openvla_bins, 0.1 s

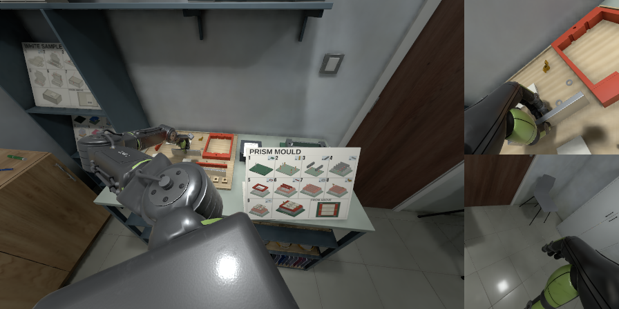R 438 369 -68, 0 73 68, 91 -29 30, 96, tips 15 -12 123, 21 106 124, 4 106 125, -13 107 122, -28 104 102. L -265 -24 888, 0 72 69, -9 69 -72, 5, tips 15 -37 124, 24 -57 125, 6 -58 125, -10 -40 64, -21 -39 58. Base. Head 66 43. Camera 1434, 0 -73 -68

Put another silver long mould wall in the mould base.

128 128 128 128 128 128 255 128 128 128 128 128 128 128 128 128 128 128 128 128 128 128 128 125 125 128 128 128 0 128 128 128 128 128 128 128 128 128 128 128 126 128 127 127 128 128 128 128 128
